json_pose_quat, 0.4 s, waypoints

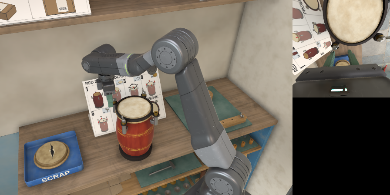R 619 74 294, 0 0 -100, -90 45 0, 42. Base. Camera -112 510 967, 59 -52 -62, -66 -75 0
{"arm": {"position": [0.619, 0.074, 0.294], "rotation": [0.002, 0.527, -0.850, 0.000], "gripper": 0.042}, "base": [0.000, 0.000, 0.000]}

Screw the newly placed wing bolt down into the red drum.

{"arm": {"position": [0.610, 0.040, 0.294], "rotation": [0.001, 0.546, -0.838, 0.002]}}
